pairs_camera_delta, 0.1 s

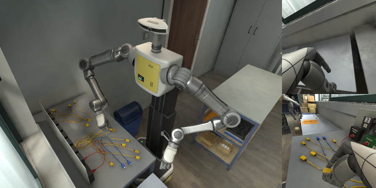R -245 282 1377, 46 69 56, 4 61 -79, 4, tips 16 36 134, 17 64 135, 7 48 68, -11 47 60. L 135 451 1114, -21 74 64, 30 -57 76, 18, tips 15 -27 135, 16 -75 136, 7 -47 80, -11 -43 72. Base. Camera 1146, 4 -79 -61

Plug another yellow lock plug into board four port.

R: position x=-15 y=+2 z=-4 rotation rx=-0.9 ry=+8.1 rz=+5.9 grip=-4 thumb thumb_x=+4 thumb_y=+31 thumb_z=-13 index index_x=+6 index_y=-29 index_z=-14 middle middle_x=+0 middle_y=+0 middle_z=+0 ring ring_x=+0 ring_y=+0 ring_z=+0 | L: position x=+0 y=+1 z=+0 grip=-1 thumb thumb_x=+0 thumb_y=+0 thumb_z=+0 index index_x=+0 index_y=+0 index_z=+0 middle middle_x=+0 middle_y=+0 middle_z=+0 ring ring_x=+0 ring_y=+0 ring_z=+0 | base forward=+0 left=+0 turn_left=+0.0
